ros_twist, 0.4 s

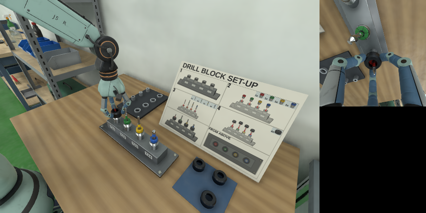R 359 -71 104, -1 0 -100, -65 76 1, 36, tips 0 -26 146, 24 13 146, -21 12 145. Base. Camera 107 -513 481, 62 51 -59, 65 -76 1

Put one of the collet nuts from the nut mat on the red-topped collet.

twist: {linear: {x: 0.000, y: 0.000, z: -0.014}, angular: {x: 0.00, y: 0.00, z: -0.51}}
gripper: {position: 0.021}
thumb: {thumb_x: 0.000, thumb_y: 0.000, thumb_z: 0.000}
index: {index_x: 0.000, index_y: 0.000, index_z: 0.000}
middle: {middle_x: 0.000, middle_y: 0.000, middle_z: 0.000}
cmd_vel: {linear: {x: 0.000, y: 0.000}, angular: {z: 0.000}}
